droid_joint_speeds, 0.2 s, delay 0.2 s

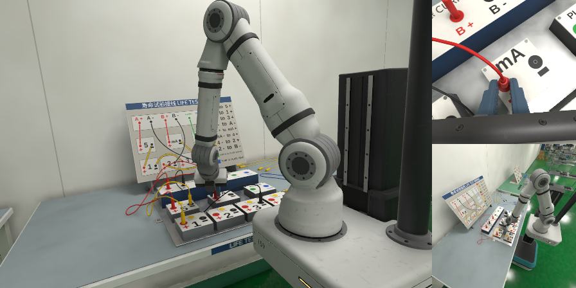R joints 62 27 142 -104 31 161, 144 -393 64, -31 -49 -81, -85 52 1, 16. Torso joints 512. Base. Camera 478 441 421, -38 -91 -19, -91 40 -7

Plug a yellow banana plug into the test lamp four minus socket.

[-0.08, -0.19, 0.06, 0.30, -0.01, -0.26, 0.79, 0.001, 0.000, 0.000, 0.00]
